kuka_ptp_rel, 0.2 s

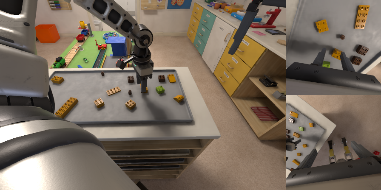R joints 125 10 -95 80 -56 98 -109, 403 8 317, 0 0 -100, 0 -100 0, 110. L joints -44 136 17 107 -63 51 2, 414 325 63, -1 1 -100, 49 87 0, 47. Torso joints 354. Base. Head 40 46. Camera 101 52 429, 53 45 -72, 65 -76 0

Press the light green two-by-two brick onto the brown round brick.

L: PTP_REL {A1 -8.00, A2 4.13, A3 8.87, A4 -7.72, A5 1.50, A6 2.95, A7 2.45}
